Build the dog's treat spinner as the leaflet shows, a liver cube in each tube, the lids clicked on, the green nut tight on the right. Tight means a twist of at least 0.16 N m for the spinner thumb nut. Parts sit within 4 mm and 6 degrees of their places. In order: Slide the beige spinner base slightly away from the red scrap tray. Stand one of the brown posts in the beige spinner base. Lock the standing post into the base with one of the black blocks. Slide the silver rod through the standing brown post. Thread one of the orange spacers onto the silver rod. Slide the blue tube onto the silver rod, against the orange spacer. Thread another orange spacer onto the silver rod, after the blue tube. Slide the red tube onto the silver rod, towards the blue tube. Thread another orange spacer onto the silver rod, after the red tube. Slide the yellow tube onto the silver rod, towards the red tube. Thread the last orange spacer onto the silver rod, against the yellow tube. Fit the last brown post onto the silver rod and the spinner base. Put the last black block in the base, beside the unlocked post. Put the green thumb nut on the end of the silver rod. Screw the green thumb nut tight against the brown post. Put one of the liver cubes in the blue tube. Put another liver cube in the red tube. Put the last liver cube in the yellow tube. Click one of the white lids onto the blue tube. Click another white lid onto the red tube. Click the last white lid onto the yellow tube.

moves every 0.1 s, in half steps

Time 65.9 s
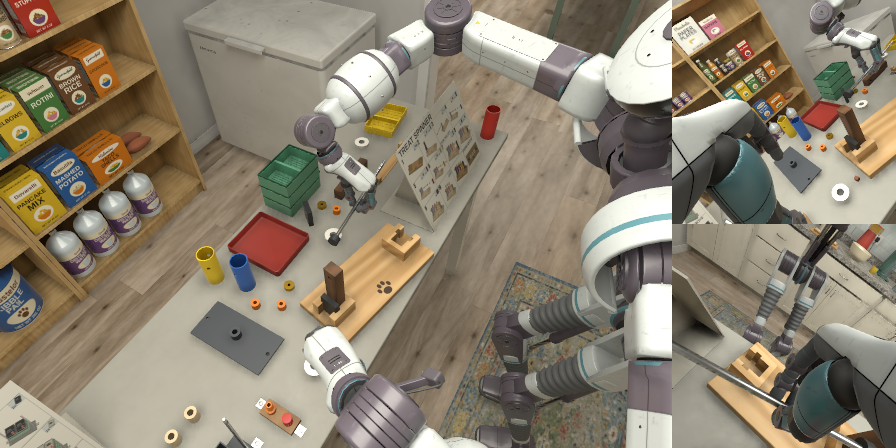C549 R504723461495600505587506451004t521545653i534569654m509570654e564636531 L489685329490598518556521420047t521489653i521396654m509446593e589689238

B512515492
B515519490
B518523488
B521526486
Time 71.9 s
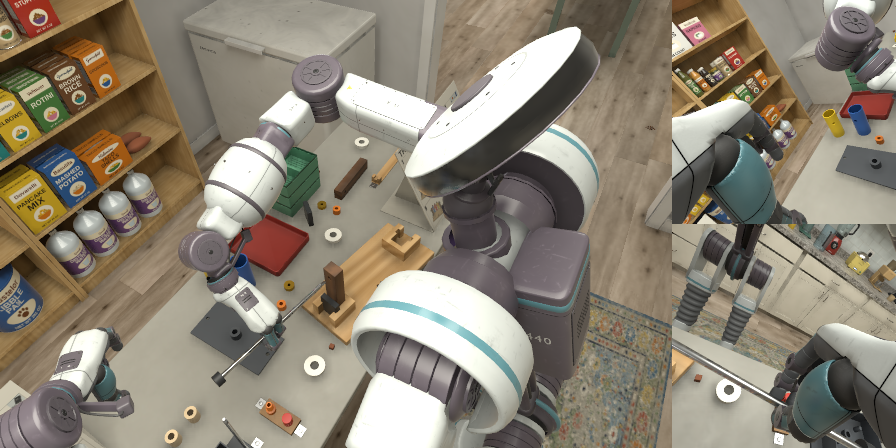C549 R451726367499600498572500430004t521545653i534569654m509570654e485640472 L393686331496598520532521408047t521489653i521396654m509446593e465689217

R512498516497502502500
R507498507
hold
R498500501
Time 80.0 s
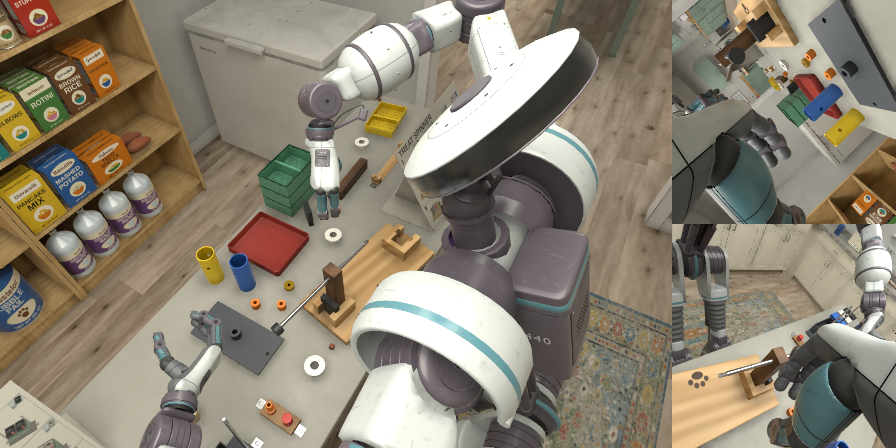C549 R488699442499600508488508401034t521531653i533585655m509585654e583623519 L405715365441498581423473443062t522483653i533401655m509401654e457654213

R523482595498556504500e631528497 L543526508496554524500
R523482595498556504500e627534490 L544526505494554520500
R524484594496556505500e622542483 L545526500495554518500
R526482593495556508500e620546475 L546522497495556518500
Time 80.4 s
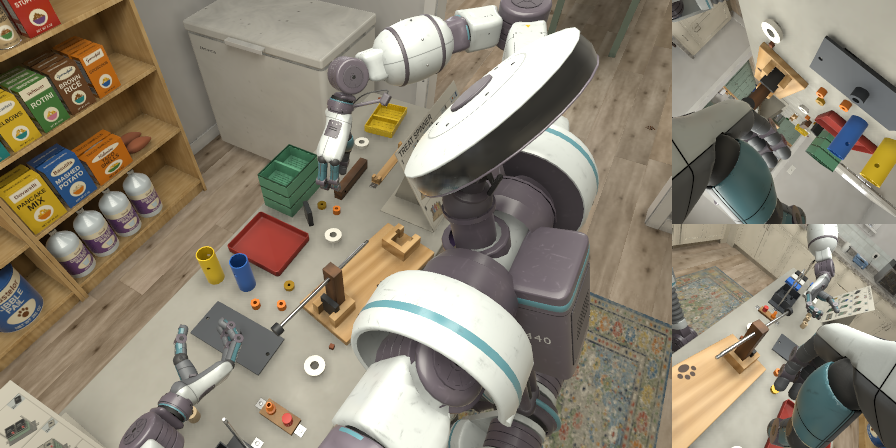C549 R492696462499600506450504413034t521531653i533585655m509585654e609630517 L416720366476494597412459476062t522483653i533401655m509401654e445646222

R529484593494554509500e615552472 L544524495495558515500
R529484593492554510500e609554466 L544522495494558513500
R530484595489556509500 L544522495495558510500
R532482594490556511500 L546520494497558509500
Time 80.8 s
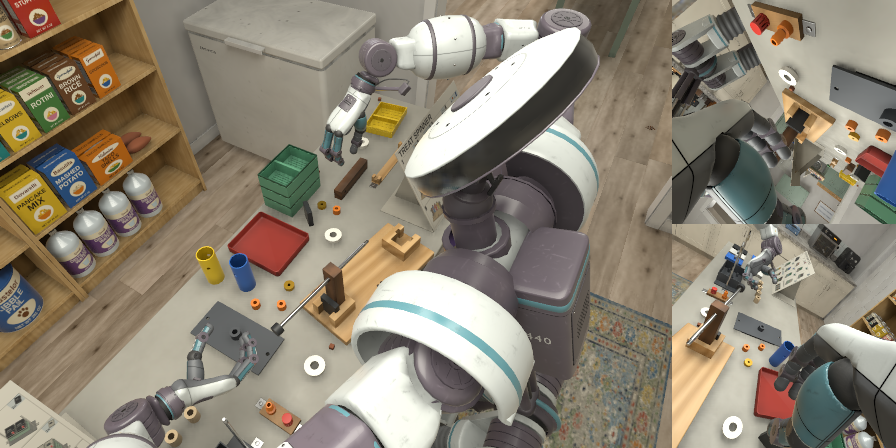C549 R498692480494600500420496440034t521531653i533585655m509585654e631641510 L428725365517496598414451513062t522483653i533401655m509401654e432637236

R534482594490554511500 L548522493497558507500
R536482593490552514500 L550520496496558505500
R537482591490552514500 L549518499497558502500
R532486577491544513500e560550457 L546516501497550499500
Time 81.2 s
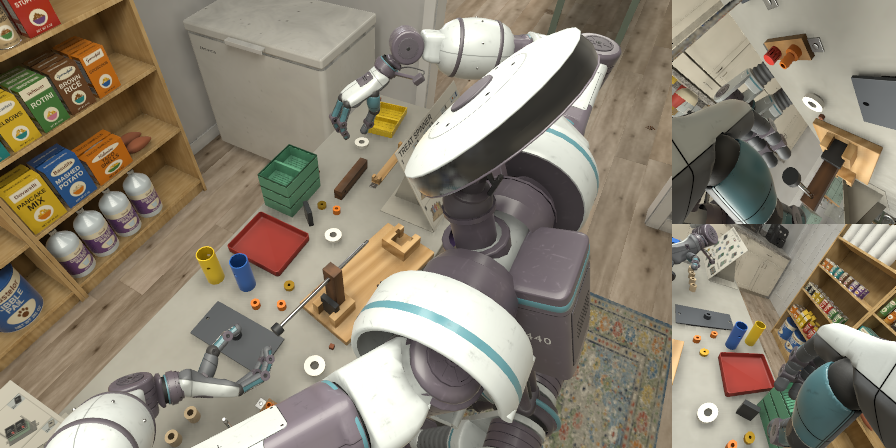C549 R504688499485599496405484474034t521531653i533585655m509585654e648652501 L441729363555499583428449547062t522483653i533401655m509401654e419632256

R524488560492534510500 L535512503497538499500
R513492532497518507500 L521506503498522501500
R505496511
hold
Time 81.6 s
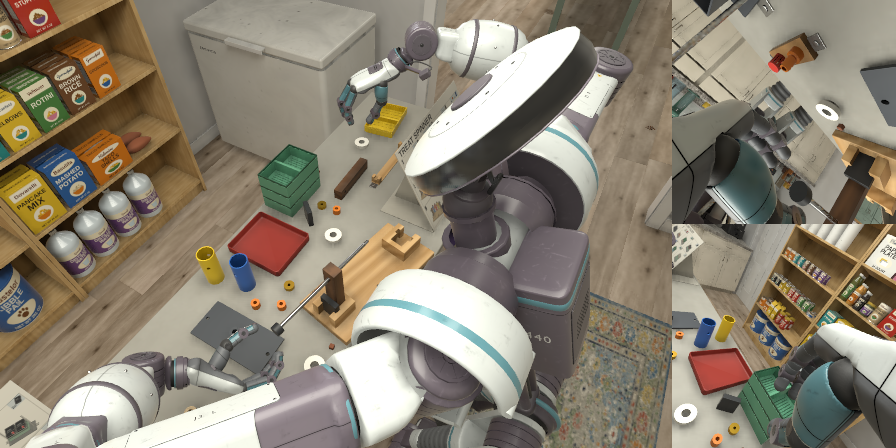C549 R507687508479598495403479490034t521531653i533585655m509585654e654657496 L447731363569500572438450560062t522483653i533401655m509401654e414631267

R498500497
hold
hold
L499500503
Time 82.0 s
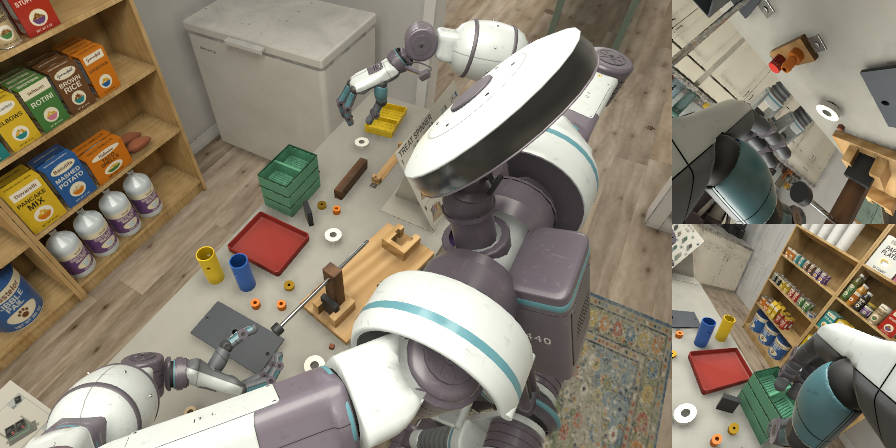C549 R507687508480598496403479490034t521531653i533585655m509585654e653657496 L446731362569500572438450560062t522483653i533401655m509401654e414630267

L497500502
hold
hold
R500502500
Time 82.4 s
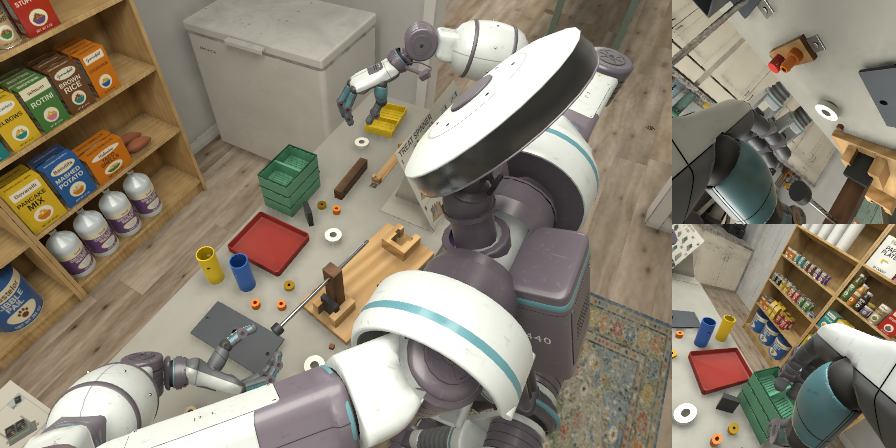C549 R507687507480598496403479490034t521531653i533585655m509585654e653657496 L446731363569500572438450560062t522483653i533401655m509401654e414630267

hold
L505502508t500497500i500503500m500503500
L515504524t500495500i500505500m500505500
L523504535t500495500i500505500
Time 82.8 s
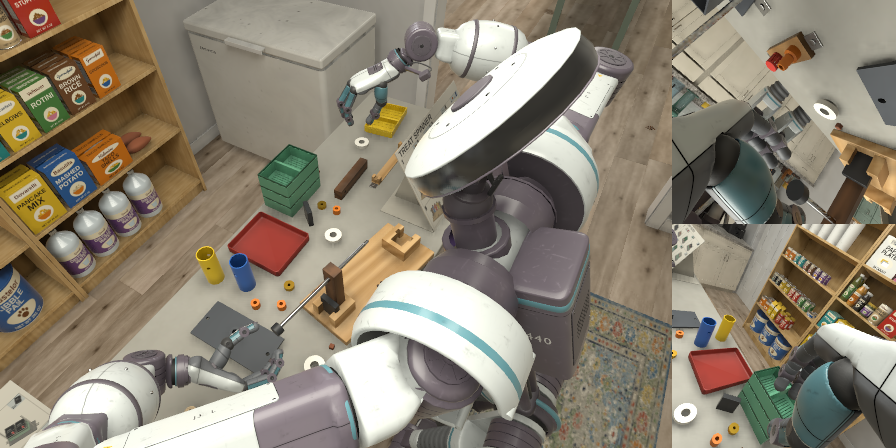C549 R507687507480598496403479490034t521531653i533585655m509585654e654657496 L447732365569500572438450560057t522481653i533403655m509404654e414631269

L528502537t500495500i500505500m500505500
L523500528t500496500i500505500m500505500
L513500513t500496500i500505500
Lt499496500i500505500m500505500
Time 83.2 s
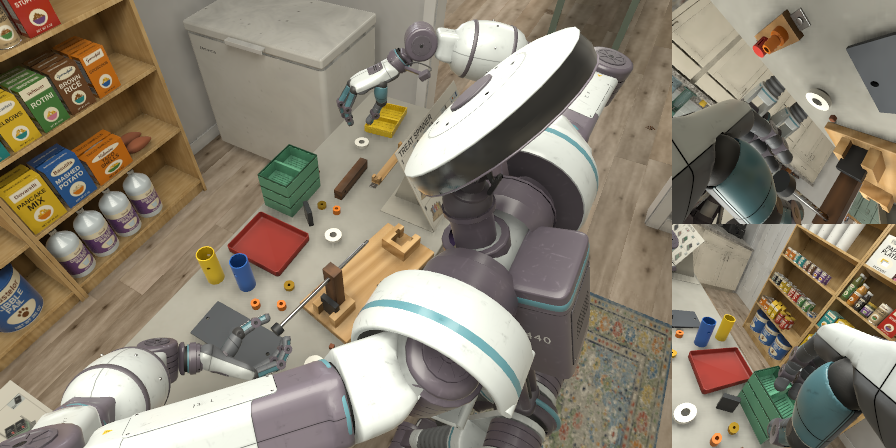C549 R507687508480598496403479490034t521531653i533585655m509585654e654657496 L452732371569500572438450560046t522476653i533410655m509410654e412631273

Lt499496500i500505500m500505500
Lt500496500i500505500
Lt500496500i500505500m500505500
Lt500496500i500505500m500504500
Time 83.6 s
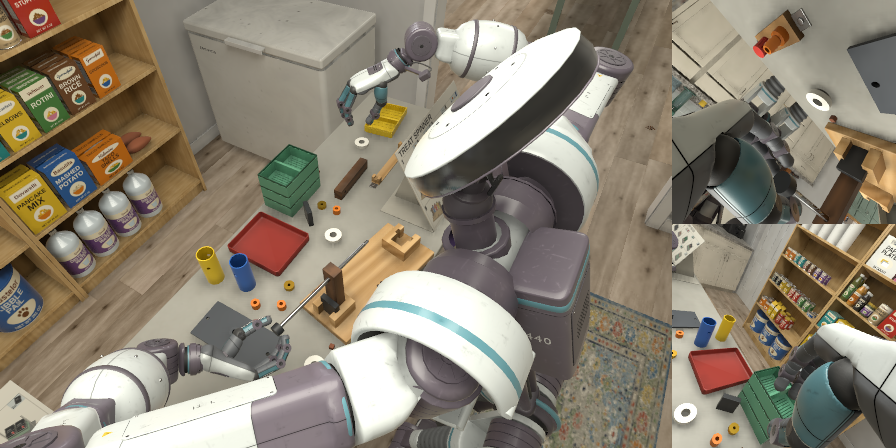C549 R507687507480598496403479490034t521531653i533585655m509585654e654657496 L452732370569500572438450560037t521472653i533415655m509414654e412631272

Lt500495500i500505500m500504500
Lt500495500i500505500m500505500
Lt500495500i500505500
Lt500495500i500505500m500505500
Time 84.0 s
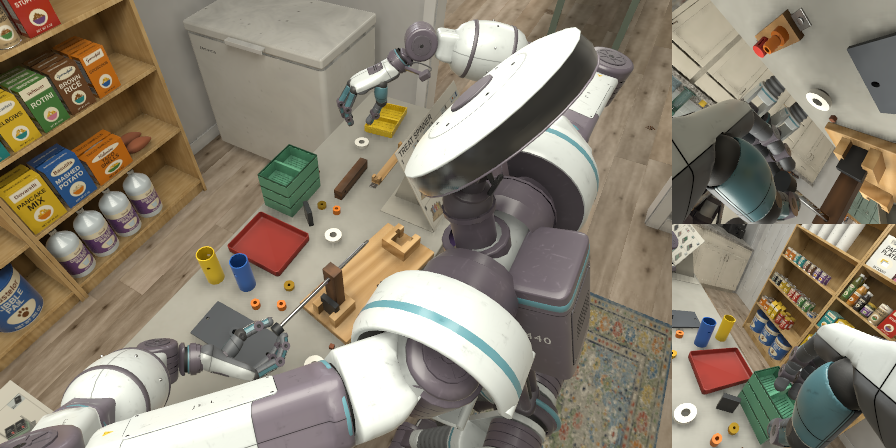C549 R507687507480598496403479490034t521531653i533585655m509585654e654657496 L452732370569500572438450560025t522466653i533422655m509421654e412631272

Lt500495500i500505500m500505500
Lt500500499i500505500m500499500
Li500506500m500499500
Lt501489497i499504498m500505498
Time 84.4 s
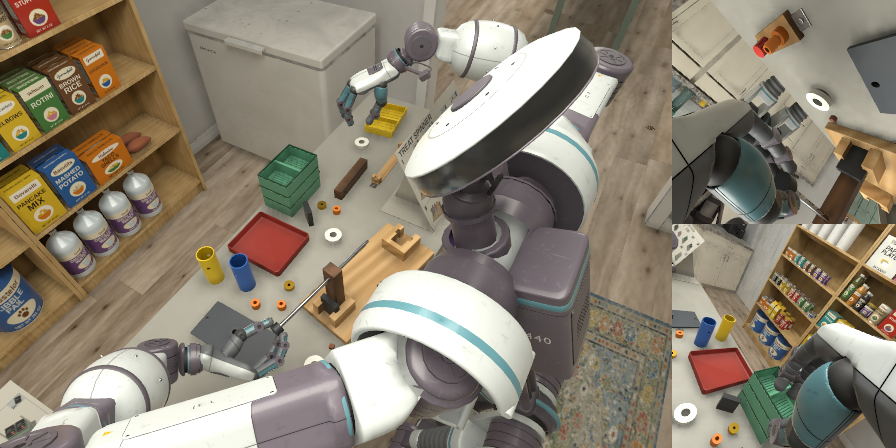C549 R507687507480598496403479490034t521531653i533585655m509585654e654657496 L452732370569500572438450560022t521466653i534427655m509421655e412631272

Lt502478495i499507497m499510497
Lt501482496i499504497m499508497
Lt501483496i499507498m499509497
Lt501482495i498509497m500511496
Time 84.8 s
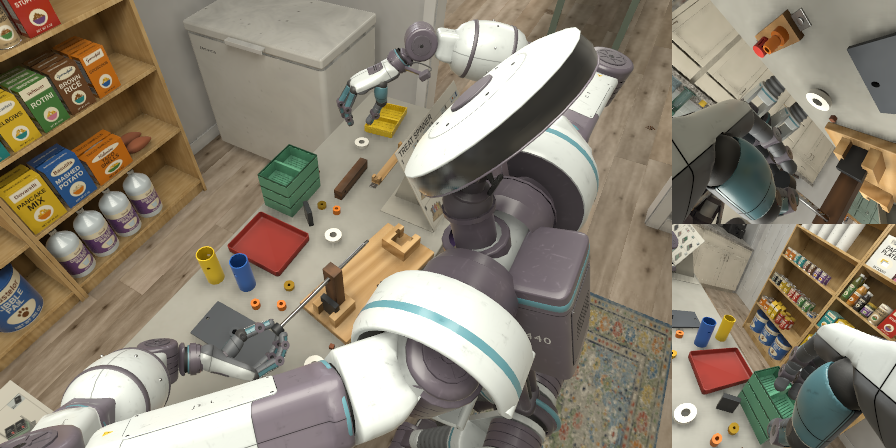C549 R507687507480598496403479490034t521531653i533585655m509585654e654657496 L452732370569500572438450560017t522462653i534427654m508422655e412631272

Lt501480494
hold
hold
Lm499512495
hold
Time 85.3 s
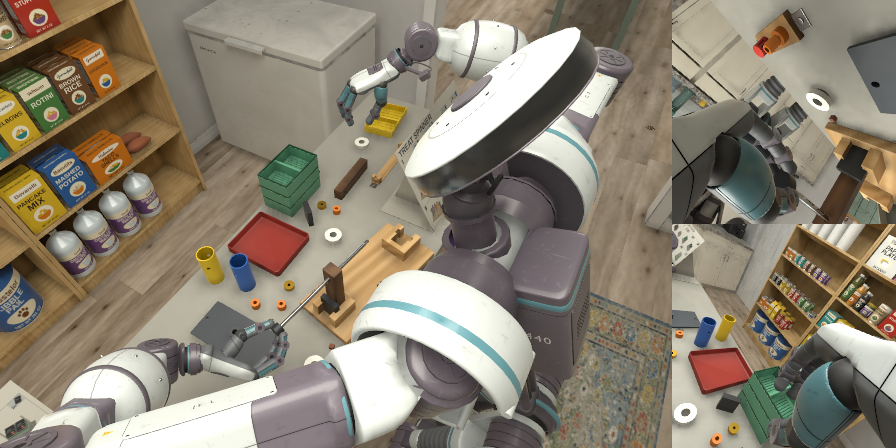C549 R507687507480598496403479490034t521531653i533585655m509585654e654657496 L452732370569500572438450560017t522462653i534427654m509422655e412631272

hold
L497490499498502504500
L498480501493502507500
L504478509493502507500t502479494i498510497
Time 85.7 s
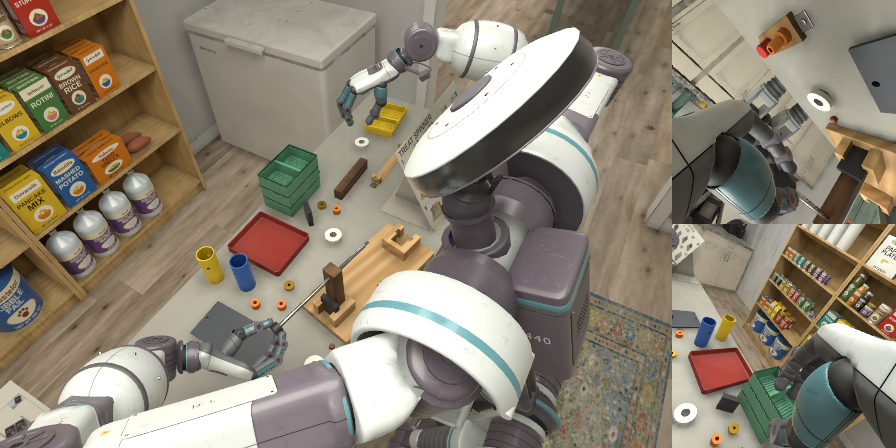C549 R507687507480598496403479490034t521531653i533585655m509585654e654657496 L451730370570503572439450562017t522462653i534427654m508422655e413628272

L512484516493502504500
L517494522497502502500
L518498521t501481494i498509496
L513500513
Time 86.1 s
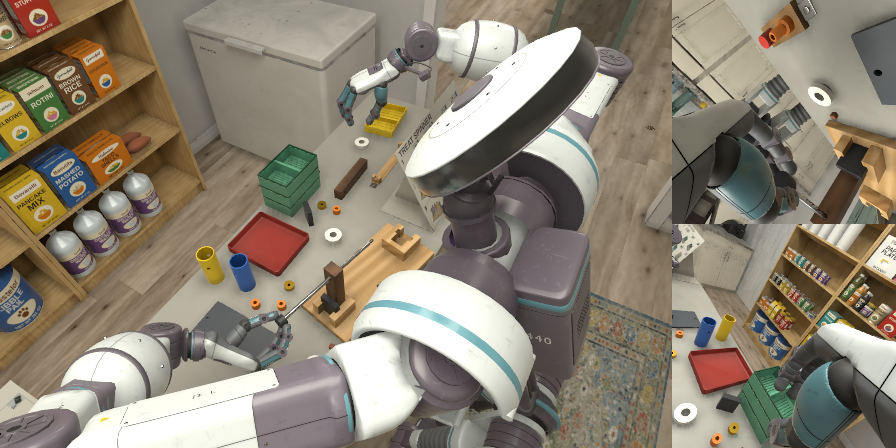C549 R507687508480598496403479490034t521531653i533585655m509585654e654657496 L454729374570507571441450564017t522462653i534427655m508422655e412626276

hold
L500500500
hold
L502500503
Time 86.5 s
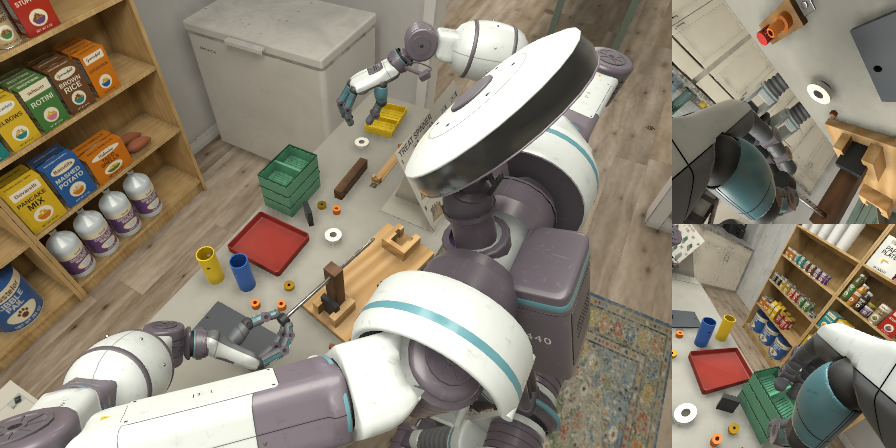C549 R507687507480598496403479490034t521531653i533585655m509585654e654657496 L455728374570507571441450564017t522462653i533427654m508422655e412626276

L515500516
L529500531
L540502541
L544502546
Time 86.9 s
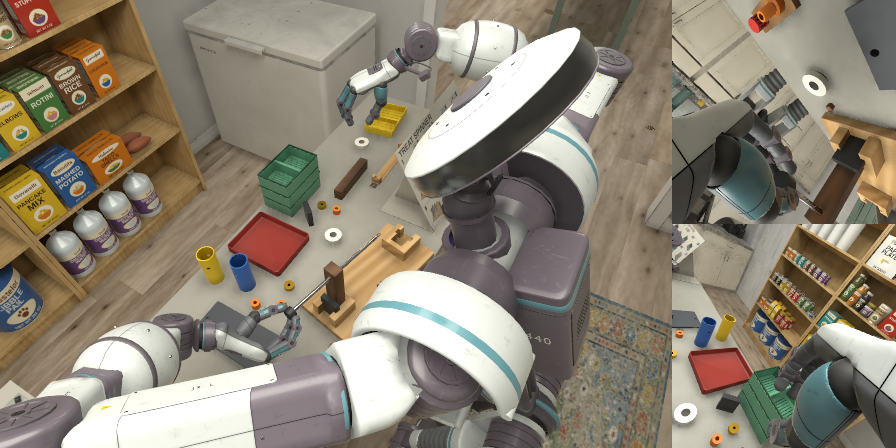C549 R507687507480598496403479490034t521531653i533585655m509585654e654657496 L460729380570507571441450564017t522462653i533427654m508422655e410626280

R500500500 L544502546t502478493i498510497m500513494
L544500546t502475492i498511496m500515494
L544500543t502472490i498513495m500516493
L542502544
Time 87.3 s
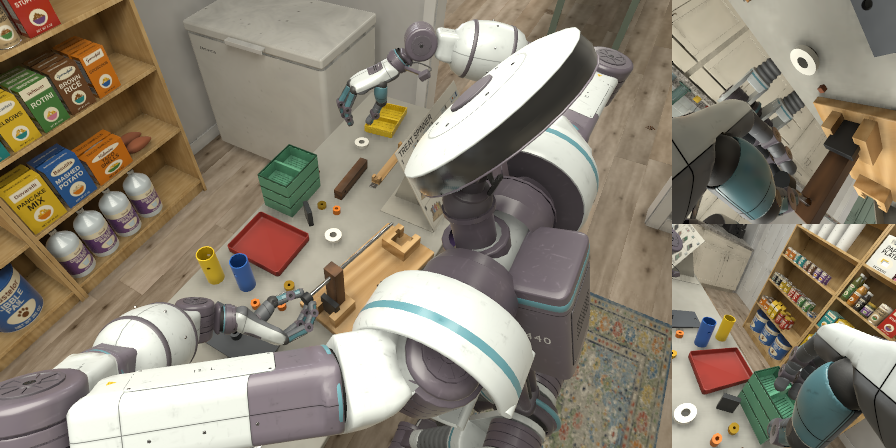C549 R507687507480598496403479490034t521531653i533585655m509585654e653657496 L469729389571507570441450564017t522462653i533427654m509422655e408628289

L543502544
L542502544
L534500535
L524500527
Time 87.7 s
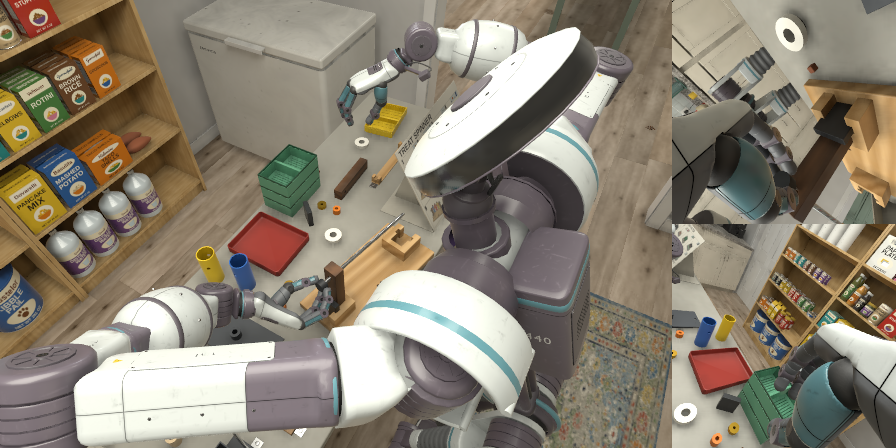C549 R507687507480598496403479490034t521531653i533585655m509585654e653657496 L477729398571507570441450564016t521462653i534428654m509422655e406629298

L515502516
L511502510
L505500504
hold
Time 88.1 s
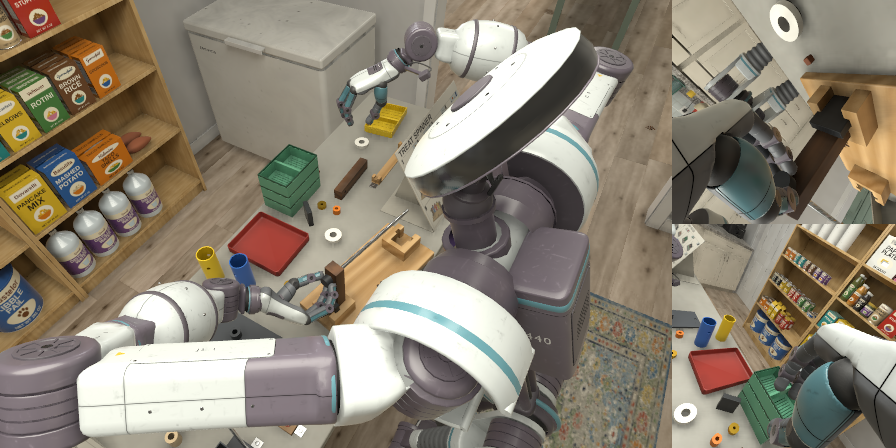C549 R507687507480598496403479490034t521531653i533585655m509585654e653657496 L480729400570507571441450564016t521462653i534428654m509422655e406630300

hold
Rt500499501i500502501m500499500
Rt500490503i498513503m499490495
Rt500474502i496528502m498474473
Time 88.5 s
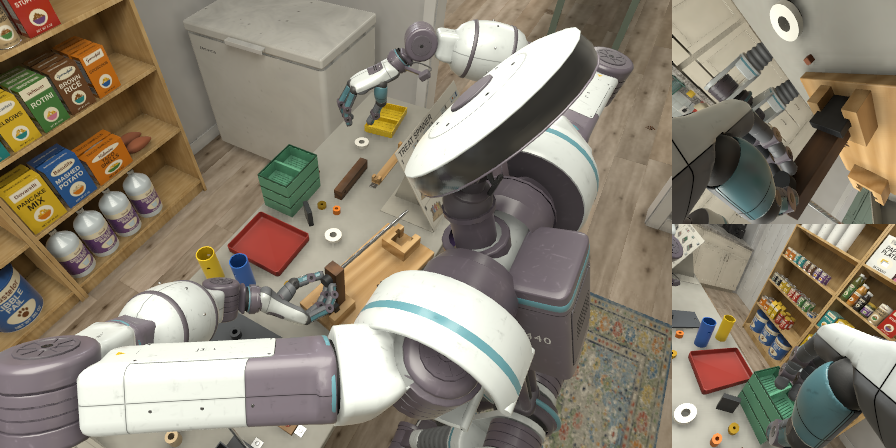C549 R507687507480598496403479490041t521525655i533593657m508579651e654657496 L480729401570507571441450564016t521462653i534428654m509422655e406630300

Rt501467500i492535499m499473455
Rt501466497i494528497m503483451
Ri492517495m502493470
Rm500499485
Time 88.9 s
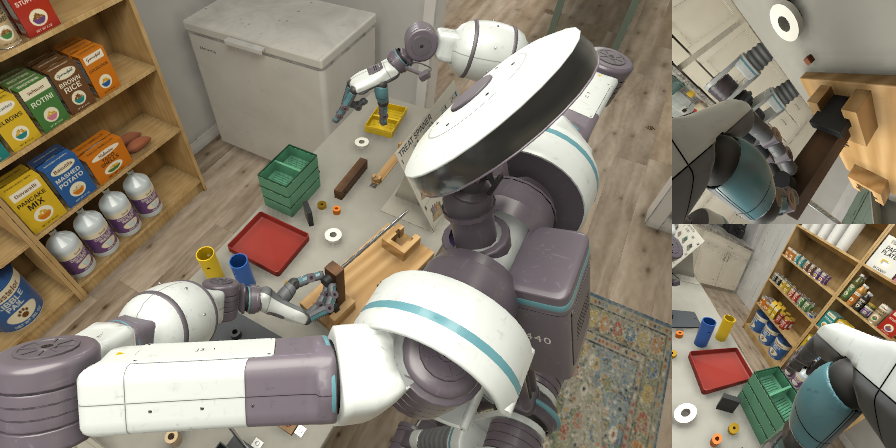C549 R507687507480598496403479490081t522488653i524625655m508555599e654657496 L480729401570507571441450564016t521462653i534428654m509422655e406630300

Rm500499493
hold
hold
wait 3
Lt504472490i498511496m498517492
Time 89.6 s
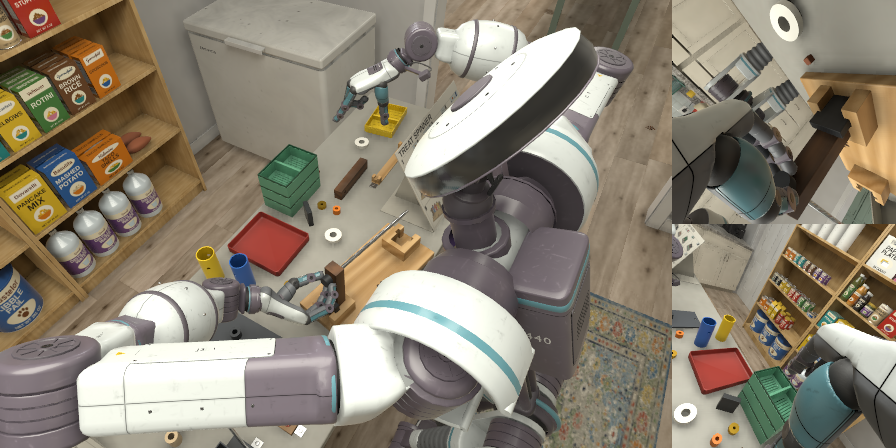C549 R507687507480598496403479490082t522487652i522624654m508555593e654657496 L480729401570507571441450564016t521462653i534428654m509422655e406630300

hold
hold
hold
hold
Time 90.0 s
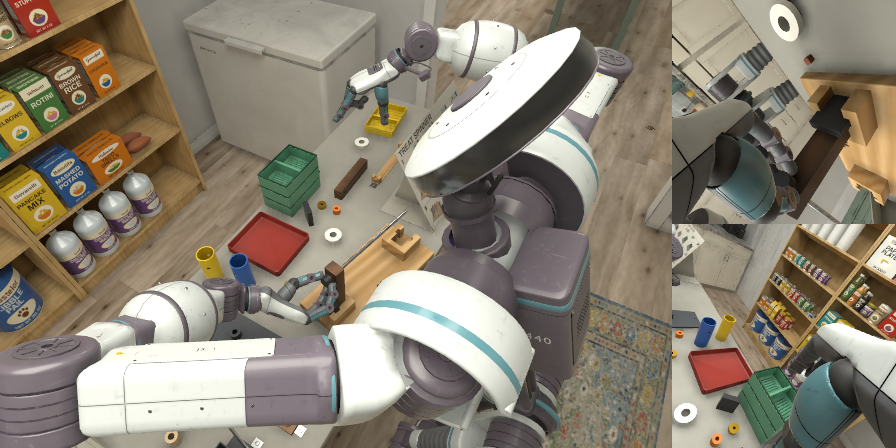C549 R507687507480598496403479490082t522487652i522624654m508555593e653657496 L480729401570507571441450564016t522461653i534428654m508422654e406630300

hold
Lt502473491
hold
Lt501478493i498509497m501515493
hold
R499502498t500505501i500499500 Lt501482495i498507498m500512495
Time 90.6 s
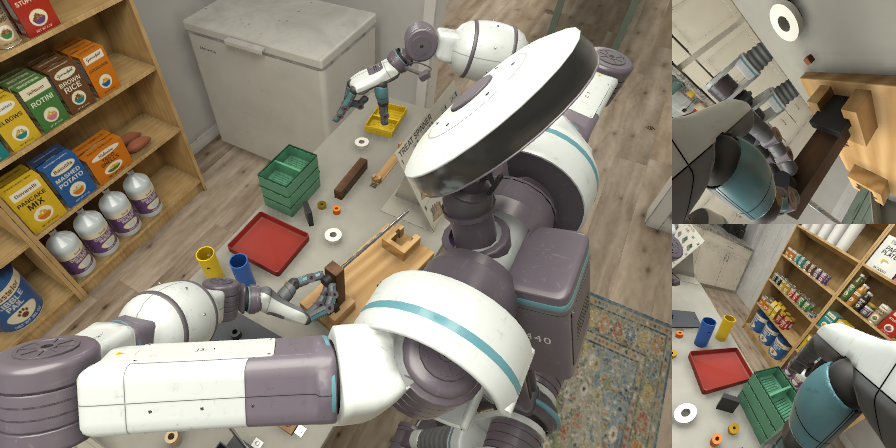C549 R507687507480598496403479490082t522487652i522624655m508555593e653657496 L480729401570507571441450564016t522462653i534428654m509422654e406630300

R484514479500498496500t500509501i500495500 Lt500493498i499503499m499505498
R467530457498492489500t500511501i500493500 L500502500t500499500i500499500m499500500
R452544436497488488500t499511500i499494498 Lt500500499m499499500
R443552425497486485500t499511500 Li500499500
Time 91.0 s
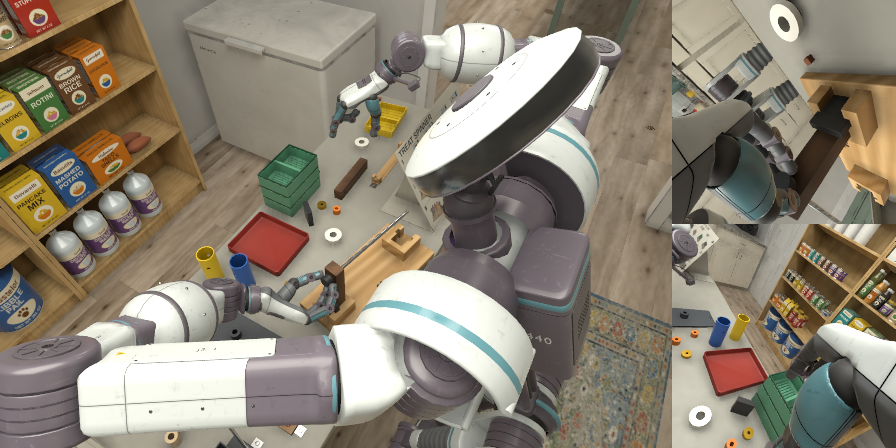C549 R502692500485599494402485485065t522498653i522614656m508555593e647652501 L480729400570507571441450564019t522464653i534427654m508421655e406630300

R440554417497484485500t500511500i500495499 Lt501500500i500499500m500499500
R440554415496484486500t500511500i500493500 L496500498t501501500i500497500m500497500
R442554416497484488500t500511500i500490500e404452547 L482500483t500505500i500490500m501493500
R443556415498484489500t500499500i500496500e394450542 L464498466500498500500t500509500i500487501m501490500
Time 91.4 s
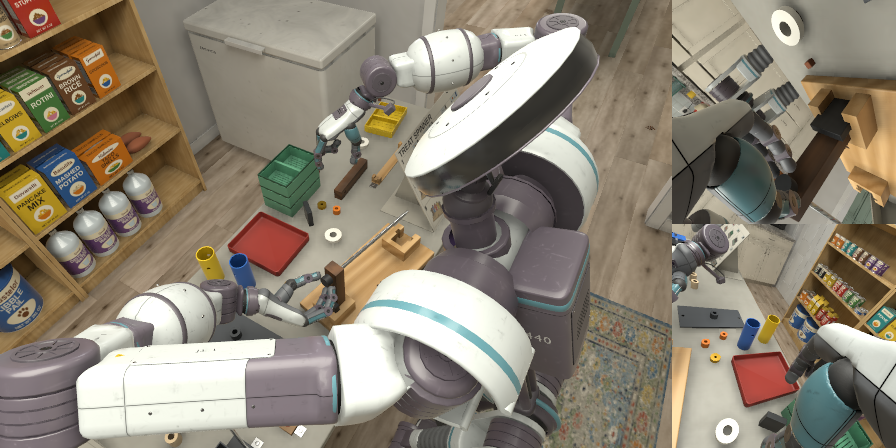C549 R489705481498600490404496473046t521513653i521604654m508555593e629642511 L478729399570507571441450564028t522467653i534421654m508416655e406630299

R443552415497486492500t500504500i500495500m500500499 L444492457498484497500t499511500i500486501m501489500
R442554414497486492500t500499500i500498500 L431486459495466492500t499507500m501494500
R444552412496486493500t500504500i500495500 L429480472492454488500i500495500
R444552412496486493500t500501500i500498500e376474522 L434478486493448485500
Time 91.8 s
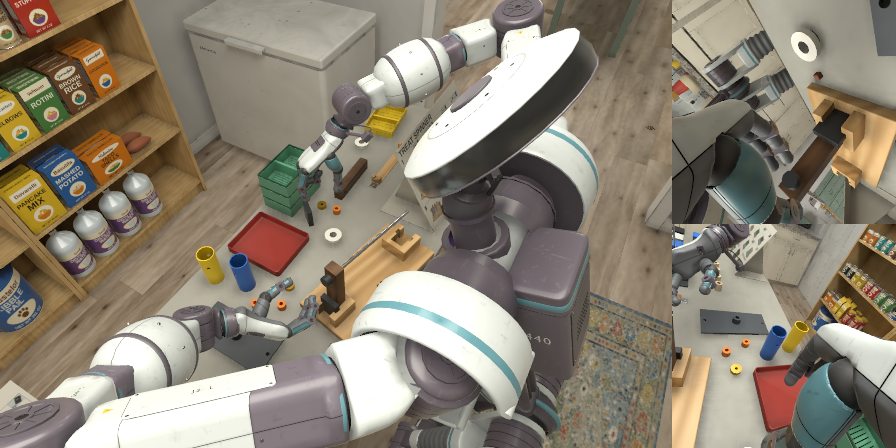C549 R478716462505599488407501464043t521514653i521601654m508555593e605634518 L463726392551507586424457549046t521475653i534410655m509408655e410629280

R446554416494488494500t500509500i501491500m500500498e374478514 L438476497492444484500
R445554419495488496500t500501500i500499500m500500501e371488507 L441474497493444481500
R444554417496490498500t500504500i500496500m500499500e375500502 L442472499491444479500
R445556414494490499500t500498500i500503500m500500501e374508496 L444474498493444478500i499500500
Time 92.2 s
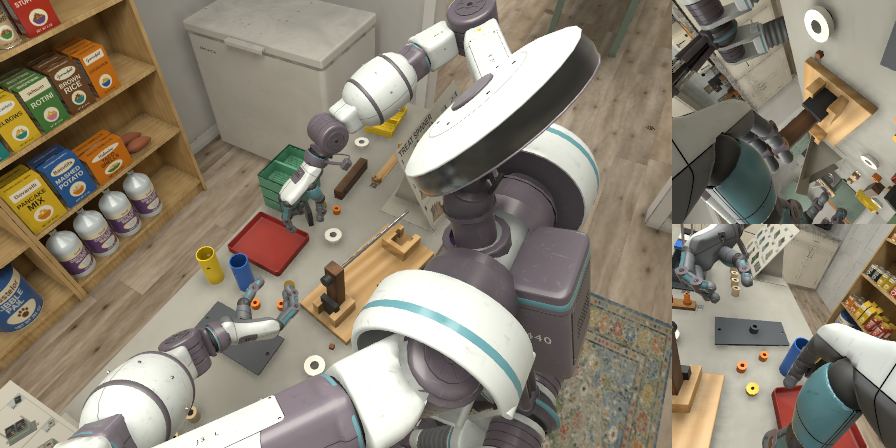C549 R467728445511598486410503456037t521518653i521596654m508554593e578631520 L449721393515508599406470517047t521476653i534409655m509408655e418632259

R448560415493492497500e381518493 L443474496492446477500
R447556418493492500500i500503500e387524487 L442470495492446477500
R448558419493494500500e391530482 L442468495491446475500
R452564421494494502500e399540479 L442470492492448472500
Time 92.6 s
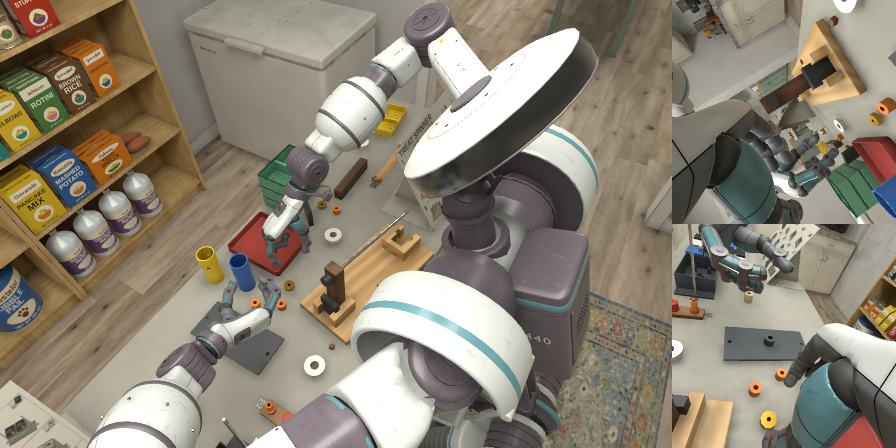C549 R456740428514597482413503451040t521517653i522599655m508555593e553636517 L436715392479515597403487481047t521476653i533409655m509408655e427637243

R454568425494496502500e406548475 L440466488492448469500
R459574429492496503500e413554472 L440468484492450469500
R468568442494498502500 L442468480489450469500
R477554460 L442468476488452467500
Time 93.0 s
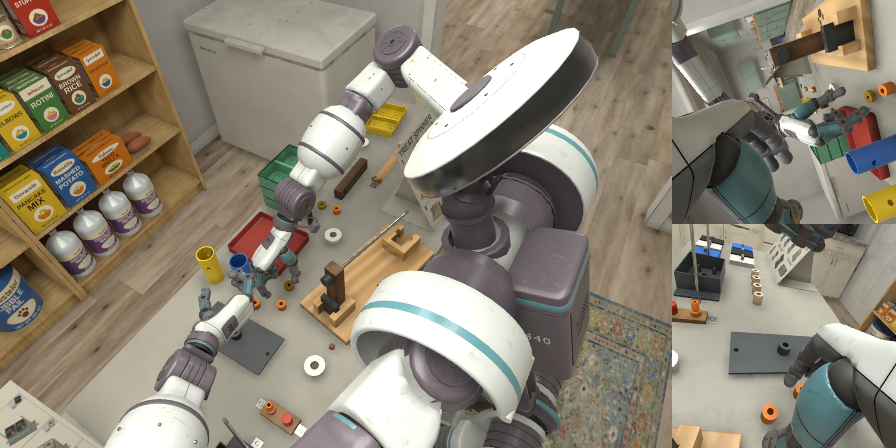C549 R449754414514597478414501449040t521516653i522599655m508555593e535645512 L422710388452529583415505448047t521476653i533409655m509408655e437642230

R485530481498500501500 L444464472490452466500
L446466468489454464500
L448468460491456463500
L452468455492456462500
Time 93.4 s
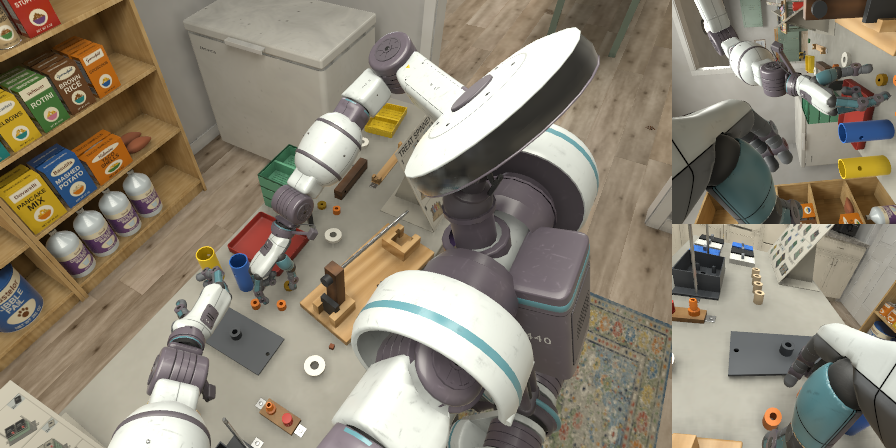C549 R448756412514596478414501448040t521516653i522599655m508555593e532649510 L412704381439547564435518426047t521476653i533409655m509408655e445645222

L454472446493456459500
R500500500 L458472442492458458500
L462472437494460457500
L462472434494462457500
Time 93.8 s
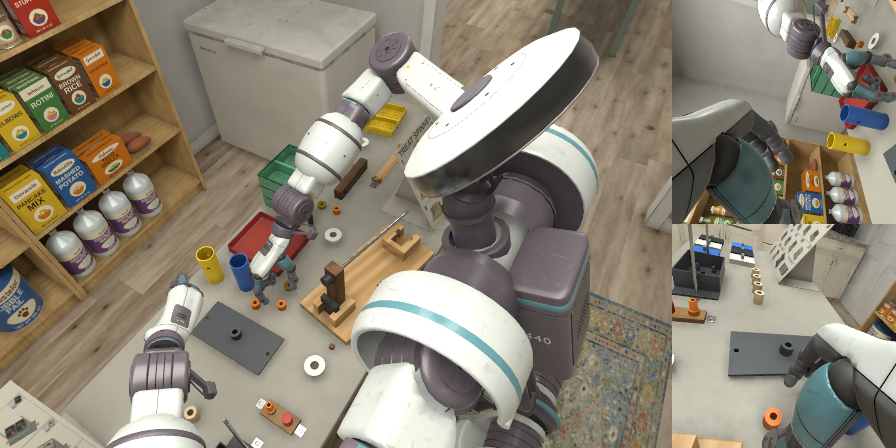C549 R448756412514596478414500448040t521516653i522599655m508555593e532649510 L402699367442571541472529409047t521476653i533409655m509408655e455651214

L464472428495464456500
L466472424496464453500
L467472419495466451500
L469468418495470448500
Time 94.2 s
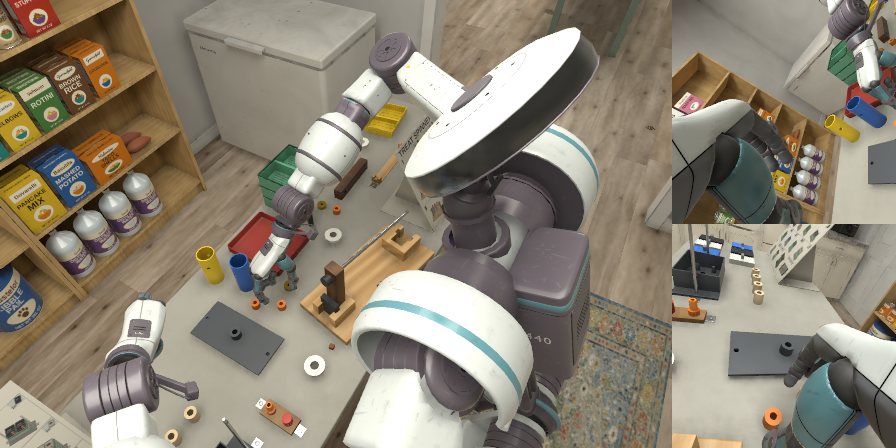C549 R448756412514597478414500448040t521516653i522599655m508555593e532649510 L397694350461589526505530405047t521476653i533409655m509408655e464658209

L471466414495472448500
L473464410497476447500
L478468421497482454500e511508495
L483476440499486465500e507496496
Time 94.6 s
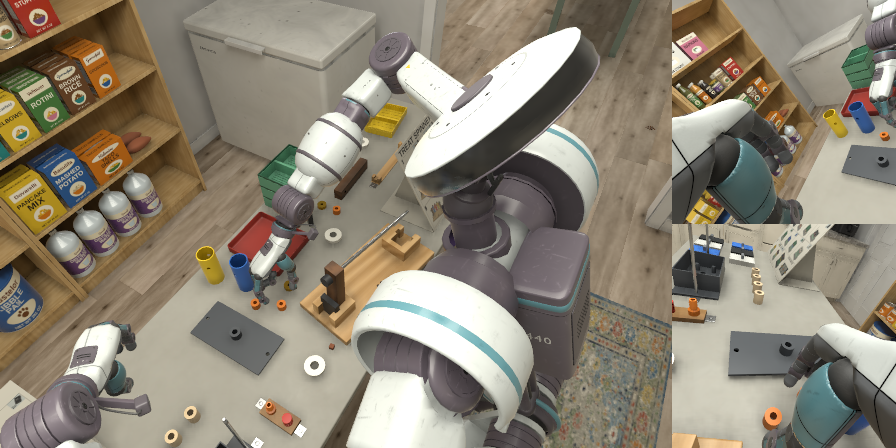C549 R448756412514597478414500448040t521516653i522599655m508555593e532649510 L394688335487597521526524407047t521476653i533409655m509408655e469663207

L488486467499492479500e498494501
L494498487e497500502
L497496499e495498503
Le497496502
